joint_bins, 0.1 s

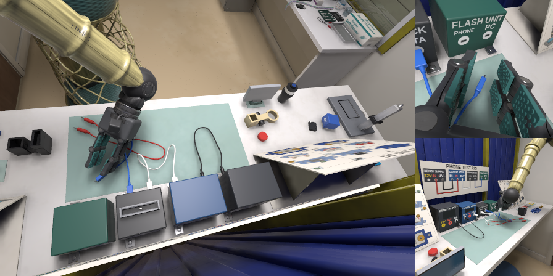R joints 127 23 23 112 -104 -81 -29, 733 -373 877, 23 -79 -57, -96 -28 0, 31. Torso joints 569. Base. Camera 980 -389 1426, -17 45 -88, 73 65 20

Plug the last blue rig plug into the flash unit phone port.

126 127 128 126 129 127 130 71 128 128 128 128
